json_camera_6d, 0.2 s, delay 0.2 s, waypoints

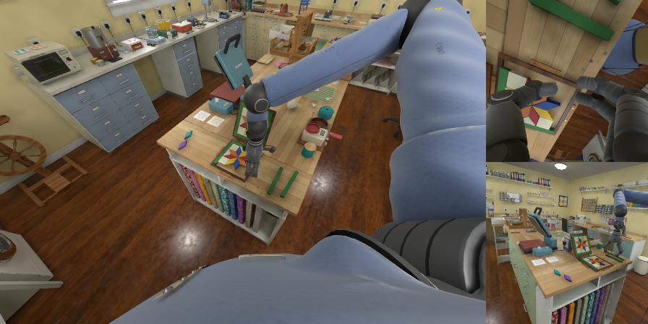R 48 27 777, 0 60 80, -18 79 -59, 30, tips 0 -27 159, 15 25 160, -15 25 160. Base. Head -12 52. Camera 713, 0 -61 -80
{"arm": {"position": [0.048, 0.027, 0.777], "rotation": [0.984, 0.142, -0.108, -0.178, 0.788, -0.589], "gripper": 0.030, "thumb": [0.000, -0.027, 0.159], "index": [0.015, 0.025, 0.160], "middle": [-0.015, 0.025, 0.160]}, "base": [0.000, 0.000, 0.000], "head": [-0.217, 0.916]}

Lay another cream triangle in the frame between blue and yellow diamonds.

{"arm": {"position": [0.048, 0.028, 0.776], "rotation": [0.983, 0.147, -0.111, -0.185, 0.783, -0.594], "gripper": 0.030, "thumb": [0.000, -0.026, 0.159], "index": [0.015, 0.025, 0.161], "middle": [-0.015, 0.025, 0.160]}, "base": [-0.016, -0.045, 0.068], "head": [-0.217, 0.916]}
